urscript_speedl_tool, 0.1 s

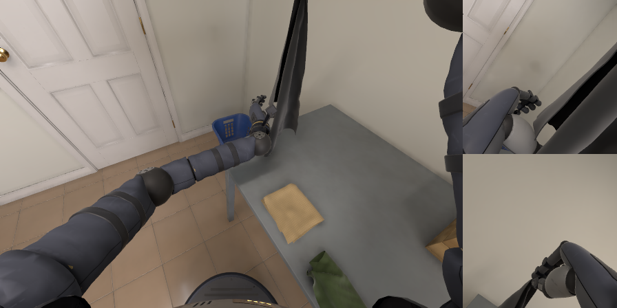R 160 55 553, 54 75 37, 62 -66 42, 0, tips 14 40 125, 20 50 126, 4 49 126, -13 47 122, -28 49 109. L 154 405 580, 71 18 68, 67 10 -74, 80, tips 14 1 124, 21 -94 125, 4 -94 125, -13 -94 122, -27 -92 108. Base. Head 0 50. Camera 603, 0 77 64, 100 0 0

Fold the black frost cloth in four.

speedl(in_tool([0.000, 0.000, 0.000, 0.00, 0.00, 0.00]), a=5) # right
rq_move(254) # right
set_thumb([0.000, 0.000, 0.000]) # right
set_index([0.000, 0.000, 0.000]) # right
set_middle([0.000, 0.000, 0.000]) # right
set_ring([0.000, 0.000, 0.000]) # right
set_little([0.000, 0.000, 0.000]) # right
speedl(in_tool([0.013, 0.064, 0.010, 0.00, 0.00, 0.00]), a=5) # left
rq_move(43) # left
set_thumb([0.000, 0.000, 0.000]) # left
set_index([0.000, 0.000, 0.000]) # left
set_middle([0.000, 0.000, 0.000]) # left
set_ring([0.000, 0.000, 0.000]) # left
set_little([0.000, 0.000, 0.000]) # left
set_base([0.000, 0.000, 0.00])
set_head([0.00, 0.00])
